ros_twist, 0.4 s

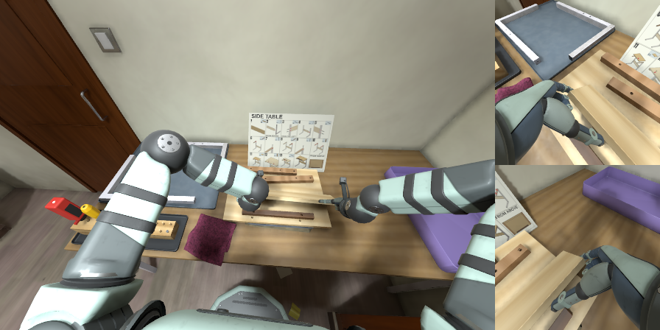R 506 -303 124, 46 47 -75, 23 -88 -41, 61, tips 13 -10 103, 12 90 103, 5 37 62, -9 34 56. L 512 5 125, 44 -49 -75, -26 -87 42, 64, tips 13 10 103, 12 -96 101, 5 -37 63, -8 -33 56. Base. Head 6 48. Camera 156 -16 719, 65 8 -75, 10 -100 -2

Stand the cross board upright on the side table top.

right_twist: {linear: {x: 0.031, y: 0.045, z: 0.044}, angular: {x: 0.01, y: 0.51, z: 0.00}}
right_gripper: {position: 0.045}
right_thumb: {thumb_x: 0.000, thumb_y: 0.000, thumb_z: 0.000}
right_index: {index_x: 0.000, index_y: 0.000, index_z: 0.000}
right_middle: {middle_x: 0.000, middle_y: 0.000, middle_z: 0.000}
right_ring: {ring_x: 0.000, ring_y: 0.000, ring_z: 0.000}
left_twist: {linear: {x: 0.031, y: 0.045, z: 0.046}, angular: {x: 0.01, y: 0.52, z: 0.00}}
left_gripper: {position: 0.049}
left_thumb: {thumb_x: 0.000, thumb_y: 0.000, thumb_z: 0.000}
left_index: {index_x: 0.002, index_y: 0.000, index_z: -0.001}
left_middle: {middle_x: 0.000, middle_y: 0.000, middle_z: 0.000}
left_ring: {ring_x: 0.000, ring_y: 0.000, ring_z: 0.000}
cmd_vel: {linear: {x: 0.000, y: 0.000}, angular: {z: 0.000}}
head: {pan: 0.00, tilt: 0.00}
